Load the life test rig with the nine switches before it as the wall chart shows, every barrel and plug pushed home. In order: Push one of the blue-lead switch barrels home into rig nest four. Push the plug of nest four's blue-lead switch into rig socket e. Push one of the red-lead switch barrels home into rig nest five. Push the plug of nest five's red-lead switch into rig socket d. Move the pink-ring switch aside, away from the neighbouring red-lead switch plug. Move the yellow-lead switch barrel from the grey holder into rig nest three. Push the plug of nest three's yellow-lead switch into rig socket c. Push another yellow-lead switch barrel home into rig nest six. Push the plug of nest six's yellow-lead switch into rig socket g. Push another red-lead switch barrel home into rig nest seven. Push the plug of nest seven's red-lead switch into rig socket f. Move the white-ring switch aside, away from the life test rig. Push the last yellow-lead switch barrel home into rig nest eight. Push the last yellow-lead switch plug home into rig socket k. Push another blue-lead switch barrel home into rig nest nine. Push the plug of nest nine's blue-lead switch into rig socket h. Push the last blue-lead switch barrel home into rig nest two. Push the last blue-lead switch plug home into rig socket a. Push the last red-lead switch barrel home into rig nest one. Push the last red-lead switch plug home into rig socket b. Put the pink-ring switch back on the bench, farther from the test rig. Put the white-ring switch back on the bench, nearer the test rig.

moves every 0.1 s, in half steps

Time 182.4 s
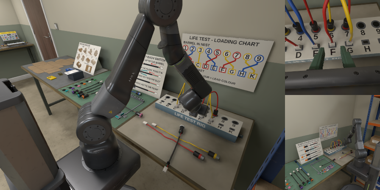C530 R578624412550569553574497433036e512499371

R466448463496498504500
R469476471493496509500
R463512478485490514500
R452540483480486516500
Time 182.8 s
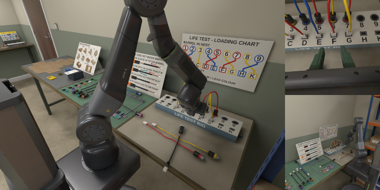C530 R570622406542576550578498438036e503493369

R447546494478484518500
R446540500476484519500
R448524500476486519500
R453508495476486519500
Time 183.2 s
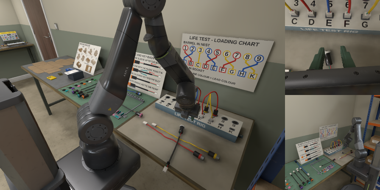C530 R559629405525588540585500447036e502494375

R463500490474488517500
R468502487475490515500
R475514489479492510500
R481528490483494508500
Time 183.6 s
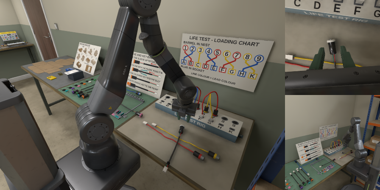C530 R553631403514596526589500453036e499494379

R489532493
R496528496496500502500
R498514498
hold
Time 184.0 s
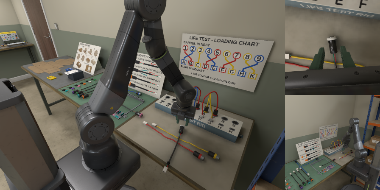C530 R552636403512597523589500454036e503496382

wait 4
R500500498
hold
R500500500
hold
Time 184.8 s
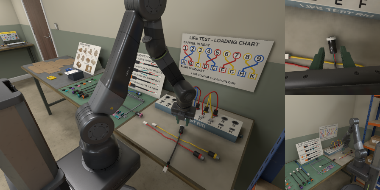C530 R552636402512597523589500454036e503496382

hold
R498508500500498500500
R498518502500496500500
R500526502
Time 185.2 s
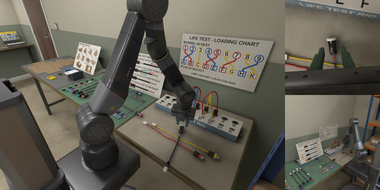C530 R552639403511597523590500456036e505498383

R498532500
R498532500
R498530500
R500526500
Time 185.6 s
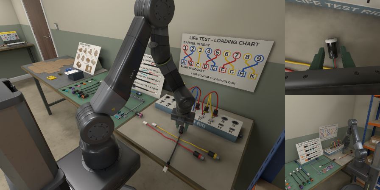C530 R553646403511597523590500456036e510502386

R498524498
R498518498
R498514498
hold
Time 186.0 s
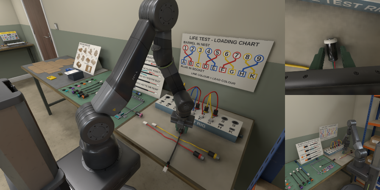C530 R553650403511597523589500455036e514505388

hold
hold
R498500500500500500464
hold
hold
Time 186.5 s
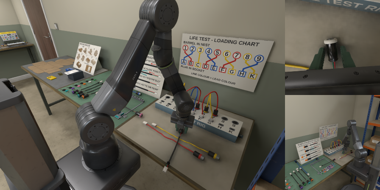C530 R553650403511597523589500455036e514505388

hold
hold
hold
hold
hold
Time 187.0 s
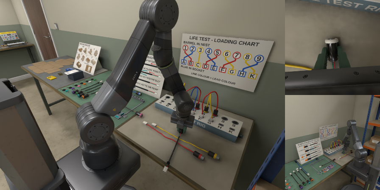C530 R553650403511597523590500455022e514505388

R498494498498498500500
R496490498496498500500
R496484498494500503500
R496476498490500505500
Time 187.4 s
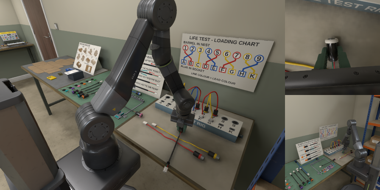C530 R552648403510598520590500456022e512504388

R495462494483500510500
R495450492473498513500
R493436491465494516500
R489428487460490516500
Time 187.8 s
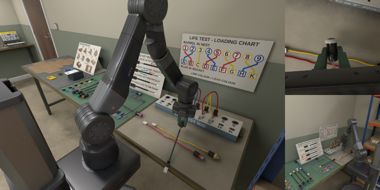C530 R551636401499600499591500459022e505500388

R484428484456484517500
R478432482456478517500
R466436480459470514500
R451442475461460510500
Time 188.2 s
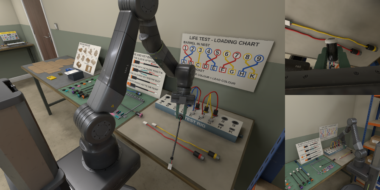C530 R546622397492594467597500477022e498497390

R432454469466446506500
R418468467476436503500
R406484466490428501500
R400500466500424502500
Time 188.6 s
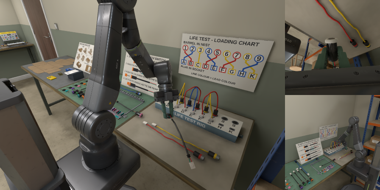C530 R528616390512589455597500526022e481490387

R406516470511428505500
R421530476521438510500
R438544485528452519500
R453552493531462525500
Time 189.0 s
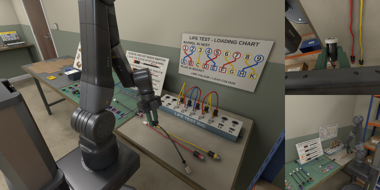C530 R512624385519595477577501564022e470485378

R470552499529474525500
R478550500525482524500
R484548502523488524500
R488546503520490522500
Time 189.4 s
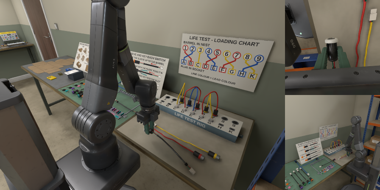C530 R507635386503600497568500574022e478487382

R492542505518492520500
R494540505518494520500
R494540503516496518500
R494538503516498516500
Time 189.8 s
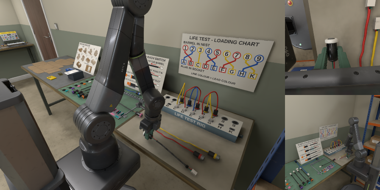C530 R506644386489599509565500576022e493493386

R494532503514498515500
R494526503511498513500
R496518502507500509500
R496512502505500508500
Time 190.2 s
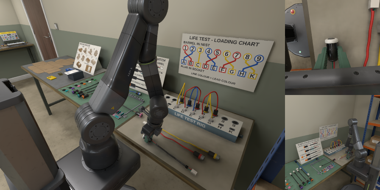C530 R506649387481597516565500576022e505499387

hold
hold
hold
hold
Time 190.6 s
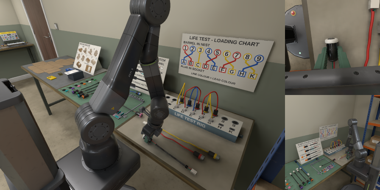C530 R505649387480597517565500576022e507500387

R498500500500500500516
hold
hold
hold
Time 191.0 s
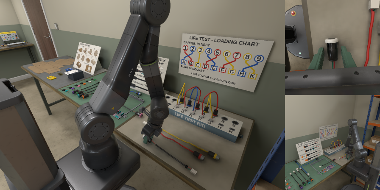C530 R505650387480597517564500576038e507500387

hold
hold
R502488498500500500497
R504472496
R507448493500500498500
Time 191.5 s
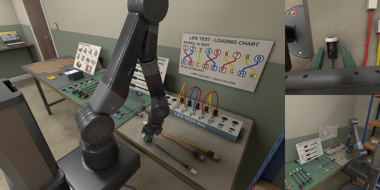C530 R506647387480597517564500576038e504498385

R515428490498500496500
R529426485493500491500
R544436479488500485500
R565462473480500478500
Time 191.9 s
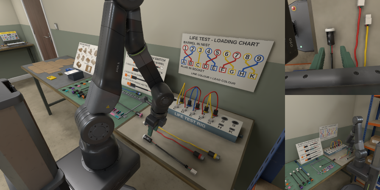C530 R512632384486598512565500576035e486488374

R583488467473500471500
R587506469473500469500
R580512473475500471500
R568512479479500474500
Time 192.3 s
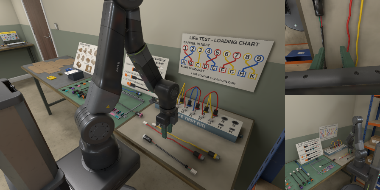C530 R530631377507600493565501576035e489489376

R559510484481502476500
R555506486482504478500
R557498490481504476500
R575482488475504471500
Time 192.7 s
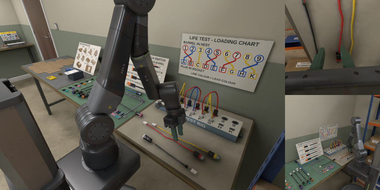C530 R542632374523595479567500575035e496492379

R593470486470504465500
R605472481468500463500
R604482475468496463500
R584508477475496471500
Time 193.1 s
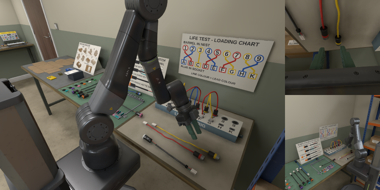C530 R564627370545579459567500574035e505497380

R559532484484496480500
R531538491491496489500
R512530495
R500516498
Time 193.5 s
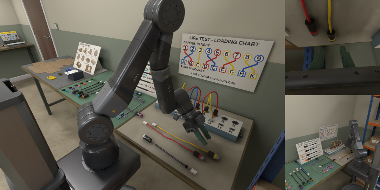C530 R572634368553571454566500575035e518506382

hold
hold
hold
R505512493
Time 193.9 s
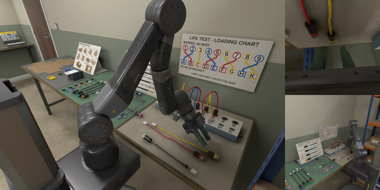C530 R572635368553571454565500576035e519506382

R513526487
R518538482
R518542482
R514536484
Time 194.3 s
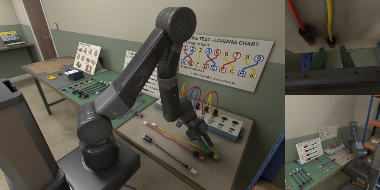C530 R576643364553571454566500575035e527512380

R509526489
R507520491
R507518491
R507514491
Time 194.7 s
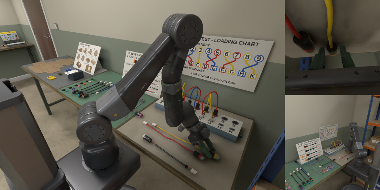C530 R579648362553571454566500575035e532517378

R504510496
R500506498
hold
hold
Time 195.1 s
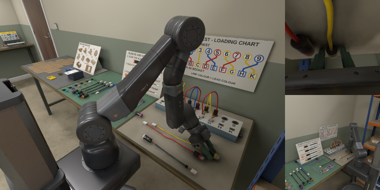C530 R579649362553571454566500576035e534519377

R498498500498500498465
hold
R498498500500500500500
hold
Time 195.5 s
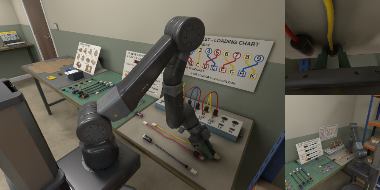C530 R579649362553571454566500576022e534519378

hold
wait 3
R498488500
R496476500
R494458501
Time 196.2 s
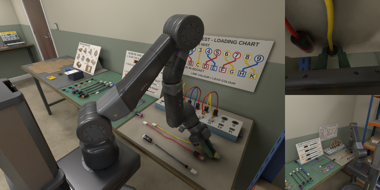C530 R579647362553571454566500576022e532517378

R490440501
R486416503502500502500
R482398504
R475382507502500502500
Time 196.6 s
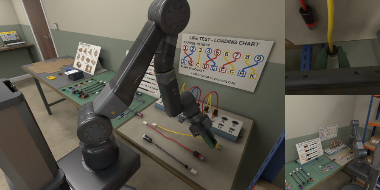C530 R577630362553572455565500576022e517503376

R471374509500500502500
R469372513502502504500
R470374517502502504500
R469374527502504504500
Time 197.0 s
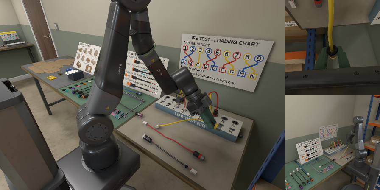C530 R571603365551574456565500576022e489488371

R466376540503504506500
R471380551505506506500
R478382559505508506500
R487386568505512508500
